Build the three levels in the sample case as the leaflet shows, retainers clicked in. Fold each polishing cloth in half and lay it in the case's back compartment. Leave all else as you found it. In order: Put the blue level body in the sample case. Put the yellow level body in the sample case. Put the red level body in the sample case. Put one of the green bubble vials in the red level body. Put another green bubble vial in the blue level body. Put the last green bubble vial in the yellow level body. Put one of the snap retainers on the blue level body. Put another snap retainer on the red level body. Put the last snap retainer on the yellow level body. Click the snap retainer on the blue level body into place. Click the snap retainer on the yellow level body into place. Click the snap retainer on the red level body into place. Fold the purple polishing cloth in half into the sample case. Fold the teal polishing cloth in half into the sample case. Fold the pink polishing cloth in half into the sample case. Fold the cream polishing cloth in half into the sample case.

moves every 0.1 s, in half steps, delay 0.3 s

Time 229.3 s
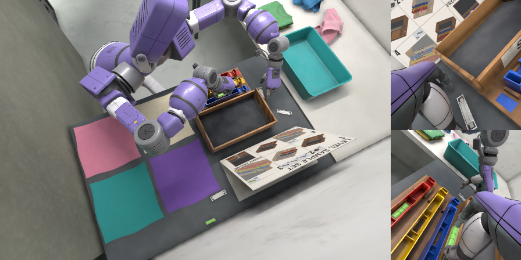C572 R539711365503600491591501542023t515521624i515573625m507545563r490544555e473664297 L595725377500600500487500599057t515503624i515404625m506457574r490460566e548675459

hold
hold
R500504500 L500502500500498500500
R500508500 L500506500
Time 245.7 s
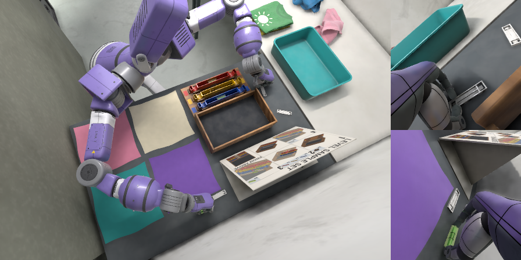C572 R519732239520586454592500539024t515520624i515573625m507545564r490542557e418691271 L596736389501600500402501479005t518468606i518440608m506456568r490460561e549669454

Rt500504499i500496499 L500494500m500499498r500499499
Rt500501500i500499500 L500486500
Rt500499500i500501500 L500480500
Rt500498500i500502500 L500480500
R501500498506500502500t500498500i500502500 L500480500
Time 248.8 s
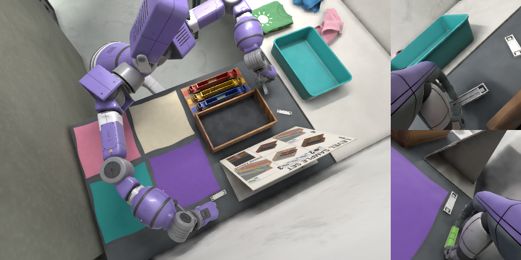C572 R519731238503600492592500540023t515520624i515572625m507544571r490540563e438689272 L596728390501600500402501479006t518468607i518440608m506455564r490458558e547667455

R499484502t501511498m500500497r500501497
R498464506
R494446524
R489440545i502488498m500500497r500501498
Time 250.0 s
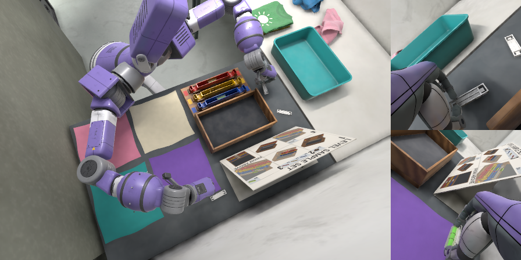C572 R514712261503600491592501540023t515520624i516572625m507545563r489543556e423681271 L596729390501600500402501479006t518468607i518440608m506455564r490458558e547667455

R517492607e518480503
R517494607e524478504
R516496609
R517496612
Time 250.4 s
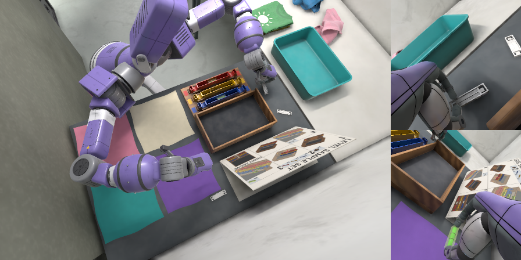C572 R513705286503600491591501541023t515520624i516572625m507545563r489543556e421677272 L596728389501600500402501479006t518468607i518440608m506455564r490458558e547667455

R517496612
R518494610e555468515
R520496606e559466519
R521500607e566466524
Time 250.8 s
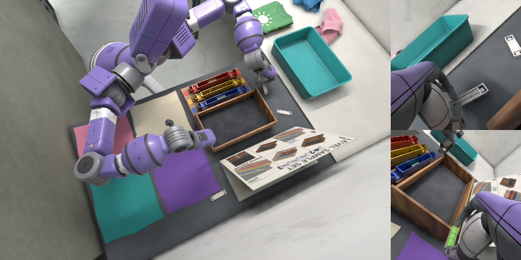C572 R516704305503600491591501541023t515520624i516572625m507545563r489543556e426674273 L596728389501600500402501479006t518468607i518440608m506455564r490458558e547667455

R523506608e572470529
R527510605e578472536
R531514605e582476542
R534514604e589490547
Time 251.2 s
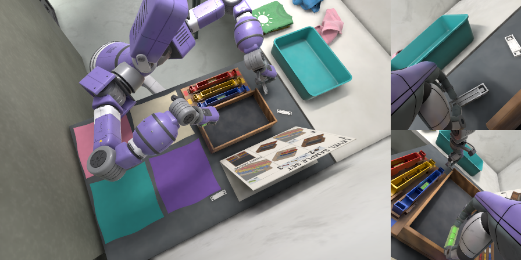C572 R521704331503600491591501541023t515520624i516572625m507545563r489543556e443665278 L596728390501600500402501479006t518468607i518440608m506455564r490458558e547667455

R533514606t502511498e594502554
R532514603
R531516600
R530518591
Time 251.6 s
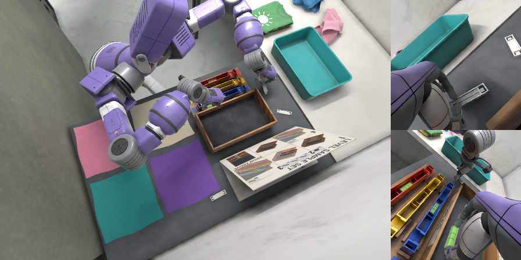C572 R526706350503600491591501541023t515520624i516572625m507545563r489543556e456662285 L596728389501600500402501479006t518468607i518440608m506455564r490458558e547667455

R527526575
R521532553e538504543
R514528532
R508520517
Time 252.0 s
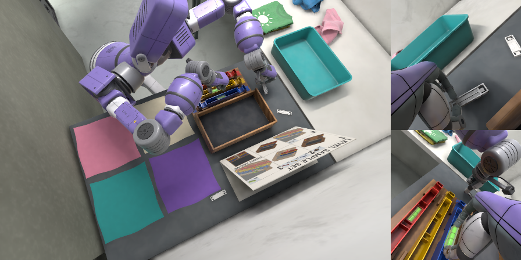C572 R534710373503600491591501541023t516520624i516572625m507545563r489543556e476662301 L596728390501600500402501479006t518468607i518440608m506455564r490458558e547667455

R506510507
hold
hold
hold
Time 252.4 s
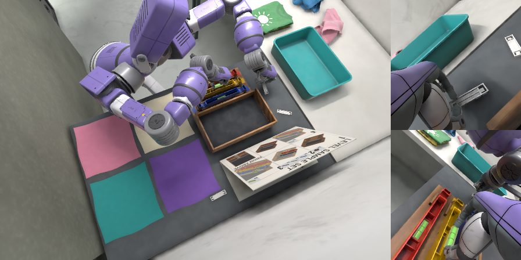C572 R536715379503600491591501541023t516520624i516572625m507545563r489543556e480663305 L596728389501600500402501479006t518468607i518440608m506455564r490458558e547667455

R498504499500498500500
R498508499
R501514498
R501518498500498500500
R500522500
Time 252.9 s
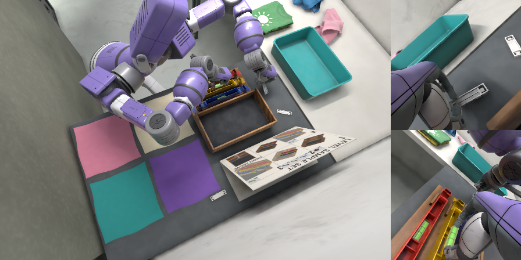C572 R536716379504600491591500542023t516520624i516572625m507545563r489543556e480664305 L596728389501600500402501479006t518468607i518440608m506455564r490458558e547667455

R498522499
R500520500
R500516500
R500512500
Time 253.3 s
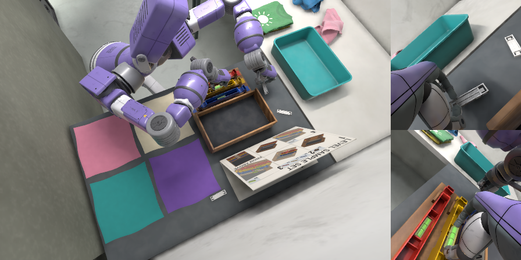C572 R537720379504600491590500543023t516520624i516572625m507545563r489543556e480666304 L596728389501600500402501479006t518468607i518440608m506455564r490458558e547667455

R500508500
hold
hold
hold
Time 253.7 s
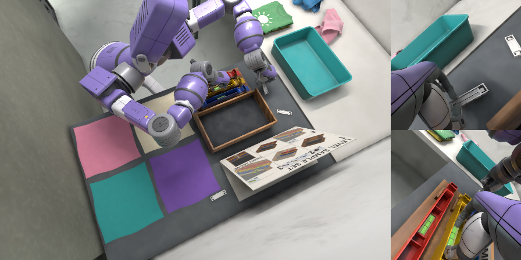C572 R537723379504600491590500543023t516520624i516572625m507545563r489543556e481668304 L596728389501600500402501479006t518468607i518440608m506455564r490458558e547667455

hold
R498502499
R498504499
hold
R500504500
R500504500
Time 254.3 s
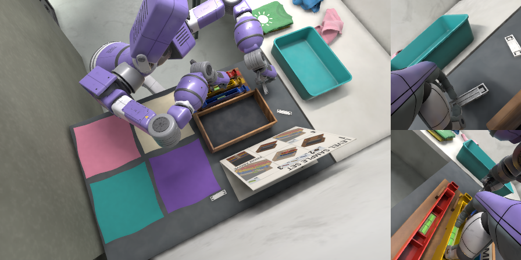C572 R536724379504600491590500543023t516520624i516572625m507545563r489543556e481668304 L596728389501600500402501479006t518468607i518440608m506455564r490458558e547667455

hold
hold
hold
Rt500506499i500494499
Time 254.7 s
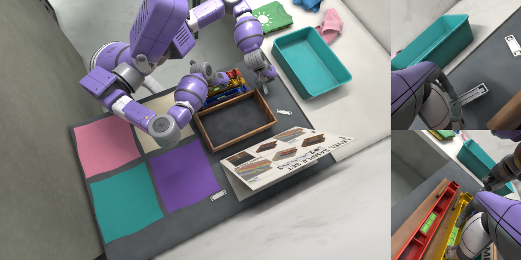C572 R536724379504600491591500543023t516520624i516572625m507545563r489543556e481669304 L596728389501600500402501479006t518468607i518440608m506455564r490458558e547667455

Rt500499500i500499500
Ri500501500
Rt500499500i500502500
Rt500498500i500502500
Rt500498500i500502500
Rt500498500i500502500
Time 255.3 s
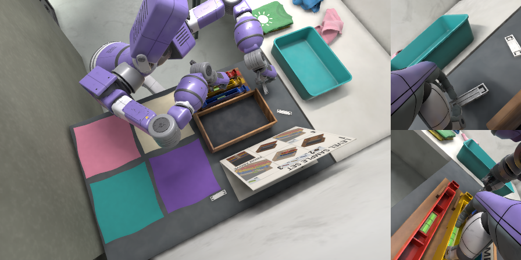C572 R536724379504600491590500543026t516518624i515574626m507545563r489543556e481669304 L596728389501600500402501479006t518468607i518440608m506455564r490458558e547667455

Rt500498500
hold
Rt500498500
Rt500497500
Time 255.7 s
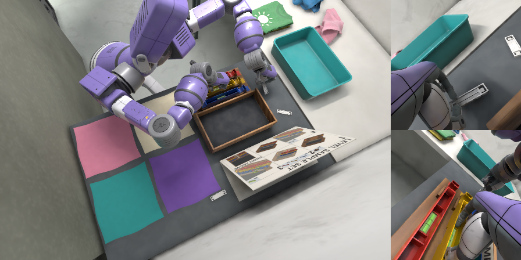C572 R536724379504600491590500543028t516517624i515575625m507545563r489543556e481669304 L596728389501600500402501479006t518468607i518440608m506455564r490458558e547667455

Ri501502500
hold
hold
R500484500t500497500
R500464500i500503500e494478504
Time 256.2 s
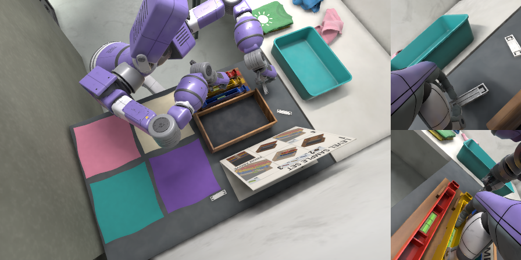C572 R536724379504600491590500543028t516517624i516575625m507545563r489543556e481669304 L596728389501600500402501479006t518468607i518440608m506455564r490458558e547667455

R498440495t500499500m500500501e485464500
R493428486t500501500i499500500m500499505r500498505
R478434460m500499506r501497506
R461446433t499502500m500500506r501498508
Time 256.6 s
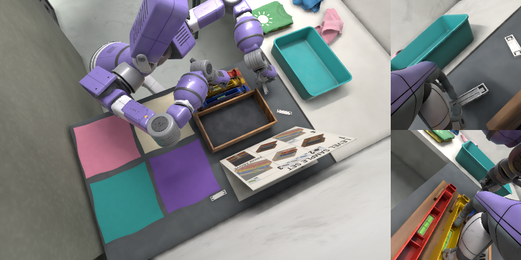C572 R536719378504600491590500543032t516515624i516578625m507545563r489543556e480667304 L596728389501600500402501479006t518468607i518440608m506455564r490458558e547667455

R452466414502502501500m500500506r501499506
R452484410m499500505r500500504e421506431
R450494404501504503500e414512432
R450496404501504503500m500500502r500500501e413520439
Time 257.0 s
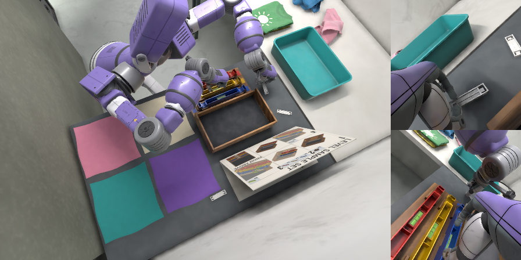C572 R530706367504600492591500542029t515516624i515577625m507544570r490540564e469662294 L596728389501600500402501479006t518468607i518440608m506455564r490458558e547667455

R451496407503504503500e411526444
R451498405e405530448
R456498416502502501500e414526463
R461498424502502501500e420522472
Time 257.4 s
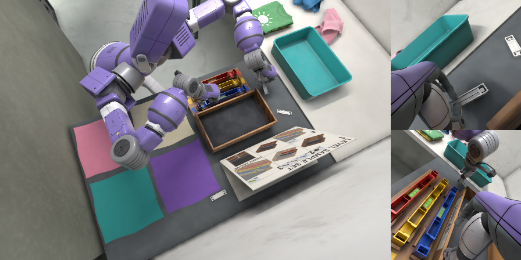C572 R519705347503600493592500540029t515517624i515577625m506544574r490540566e450666281 L596728389501600500402501479006t518468607i518440608m506455564r490458558e547667455

R469498441501502503500
R478498456
R489500476499502502500
hold
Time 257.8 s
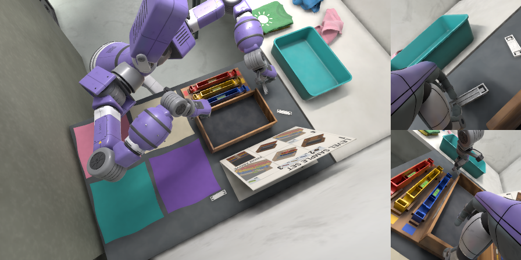C572 R511705331502600495592500539029t515517624i515577625m507544574r490540566e433671274 L596728389501600500402501479006t518468607i518440608m506455564r490458558e547667455

R500500500
R500500500500500500500
hold
R500500500 L500498500500502500500
L498482499501506498500
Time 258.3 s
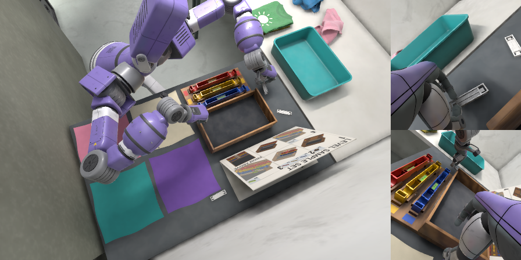C572 R509705328501600495593501538029t515517624i515577625m507544574r490540566e430672274 L596728390501600500402501479006t518468607i518440608m506455564r490458558e547667455

L496464498501512498500
L492444499503520499500
L488436497503526499500
L481448494504530500500e487500525
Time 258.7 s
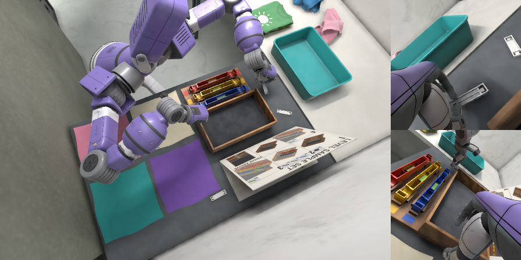C572 R509705328502600495593501538029t515517624i515577625m507544574r490540566e430672274 L596727389501600501402501481006t518468607i518440608m506455564r490458558e547667456

L473468491504534500500
L470484489505536498500
L468486488503536497500
L466492488504534500500
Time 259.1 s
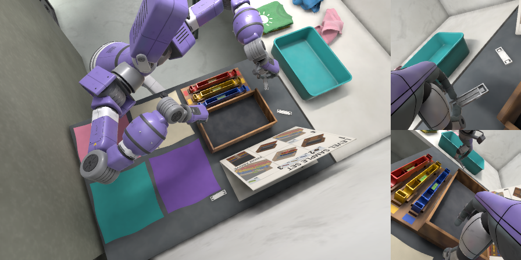C572 R509705328502600495593501538029t515517624i515577625m507544574r490540566e430672274 L592715389503600503400503501006t518468607i518440608m506455564r490458558e544666461

L466492488504536500500
L466494488505536498500
L466492488503536497500
L466492488503536499500
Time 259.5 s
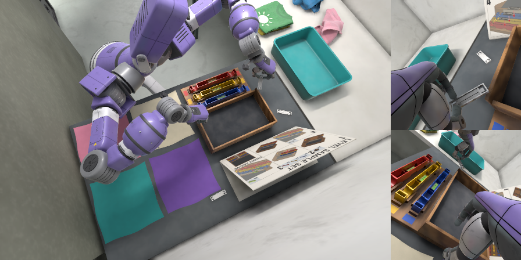C572 R509705328502600495593501538029t515517624i515577625m507544574r490540566e430672274 L586712386505600505404504526006t518468607i518440608m506455564r490458558e542667465

L464494487504536500500
L456498481504536500500
L449502476504534500500
L444506474504536500500
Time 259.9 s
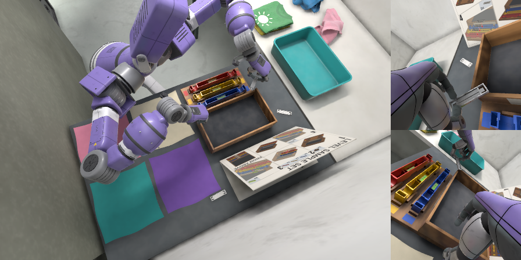C572 R509705328502600495593501538029t515517624i515577625m507544574r490540566e431672274 L580711384508599506412504548006t518468607i518440608m506455564r490458558e541668468

L442506473505536498500
L442506473503536497500
L444506474503536499500
L444508474504534500500
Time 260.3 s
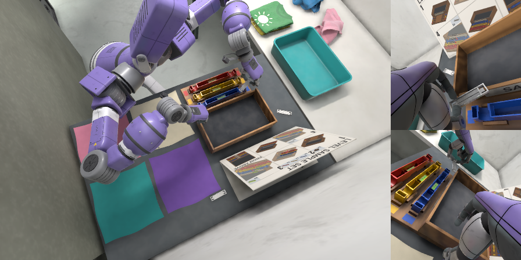C572 R509705328502600495593501538029t515517624i515577625m507544574r490540566e431672274 L570711380511599507427503568006t518468607i518440608m506455564r490458558e540668468

L444512474504530500500e508494486
L445520476502520501500
L452526479500510500500
L465524485500504500500
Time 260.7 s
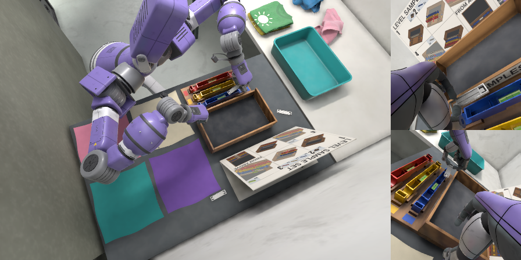C572 R509705328502600495593501538029t515517624i515577625m507544574r490540566e431672274 L556713373515599507449501586006t518468607i518440608m506455564r490458558e541666466

L479516489
L490508493
hold
hold
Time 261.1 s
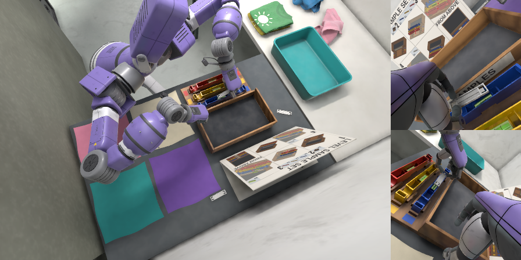C572 R509705328502600495593501538029t515517624i515577625m507544574r490540566e431672274 L548717370515599507456501590006t518468607i518440608m506455564r490458558e543664462

hold
L501502503501502507500
L501504503502504512500
L501508503502504510500
